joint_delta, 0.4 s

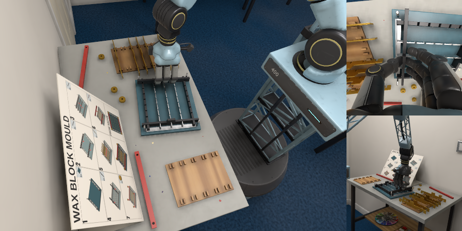R joints 76 45 52 123 -53 39 -60, 507 -289 869, 2 5 -100, 30 95 6, 2, tips 0 -15 176, 30 16 178, 0 11 177, -30 17 178. Torso joints 505. Camera 836 243 1610, -32 -40 -86, -88 46 11

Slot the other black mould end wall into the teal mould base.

R489507486500488490510498t500510497i500500500m500487494r500500499
